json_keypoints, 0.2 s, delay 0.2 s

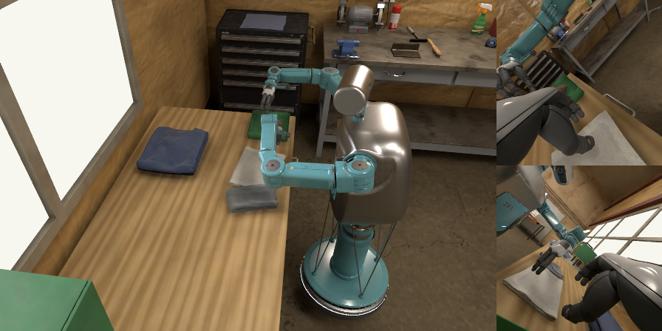R 507 -315 988, 8 57 -82, 10 81 57, 51, tips 15 14 124, 21 80 126, 4 80 125. L 429 -148 909, 0 1 -100, 9 100 1, 38, tips 15 -20 124, 21 -73 125, 4 -73 125. Base. Camera 299 1286 1979, 14 -76 -64, -98 -19 1
{"right": {"points": [497.3, -382.7, 1085.8, 503.0, -343.4, 967.2, 510.1, -285.6, 1008.0], "thumb": [15.2, 14.0, 124.4], "index": [21.5, 80.0, 125.8], "middle": [4.1, 80.2, 125.3]}, "left": {"points": [429.4, -148.3, 1028.6, 432.0, -118.7, 908.8, 426.9, -176.6, 908.4], "thumb": [15.1, -20.2, 124.0], "index": [21.1, -73.3, 125.3], "middle": [3.7, -73.3, 125.0]}, "base": [0.0, 0.0, 0.000]}

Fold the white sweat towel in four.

{"right": {"points": [494.2, -391.2, 1067.1, 499.0, -338.0, 953.9, 503.6, -285.0, 1001.6], "thumb": [15.3, 13.8, 124.3], "index": [21.4, 80.2, 125.8], "middle": [4.1, 79.5, 125.3]}, "left": {"points": [426.9, -159.0, 995.4, 429.7, -129.7, 875.5, 424.6, -187.5, 875.3], "thumb": [15.1, -19.9, 124.0], "index": [21.1, -73.7, 125.2], "middle": [3.7, -73.2, 125.0]}, "base": [0.0, 0.2, 0.000]}
